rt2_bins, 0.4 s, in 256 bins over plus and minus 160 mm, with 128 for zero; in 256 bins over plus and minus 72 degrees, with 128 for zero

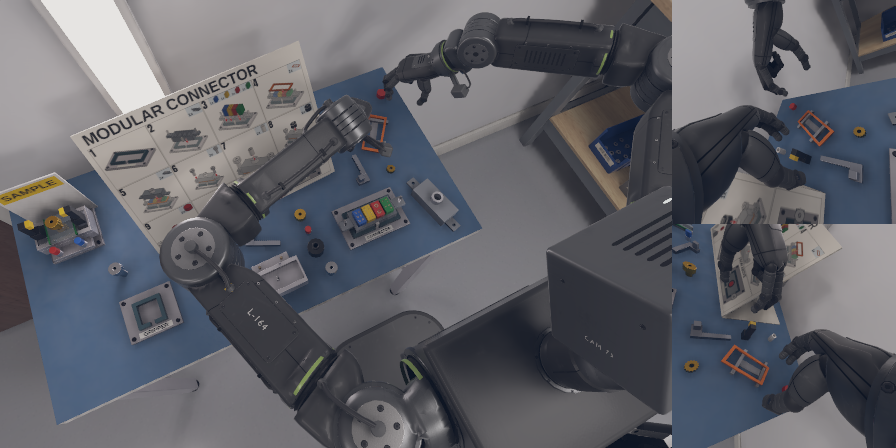R 579 -163 983, -1 0 -100, 68 74 -1, 52, tips 13 7 104, 20 72 105, 5 72 105, -8 34 56, -18 33 51. L 543 -26 984, 6 1 -100, -72 69 -3, 53, tips 12 -6 105, 20 -72 106, 5 -72 106, -8 -34 55, -17 -33 50. Base. Camera 151 245 1711, 30 -19 -94, -44 -90 4

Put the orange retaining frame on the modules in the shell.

0 140 150 85 128 128 135 90 128 128 128 128 128 128 128 128 128 128 128 128 128 128 128 118 172 126 127 131 116 87 128 128 128 128 128 128 128 128 128 128 128 128 128 128 128 128 128 128
